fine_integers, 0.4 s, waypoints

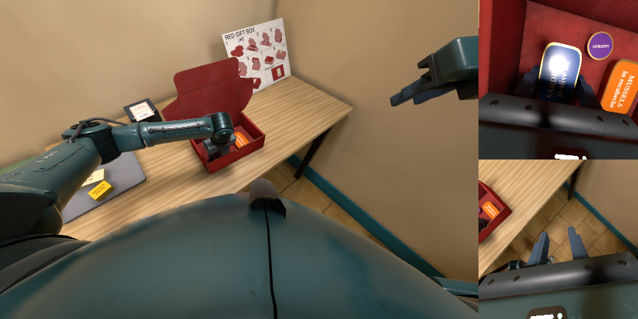R 420 -290 348, 48 0 -88, 15 -98 8, 33. L 492 144 18, 25 21 -94, 64 -77 0, 61. Base. Head 7 55. Camera 101 9 533, 58 7 -81, 12 -99 0
41987,-28977,34800,29927,2641,7567,3350,49163,14419,1768,-28125,-10230,-4741,6138,0,0,0,1225,9522

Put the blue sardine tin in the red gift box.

41993,-29013,34760,29913,2610,7573,3350,49119,14489,1534,-28195,-10131,-4782,7628,9,-12,0,1187,9481
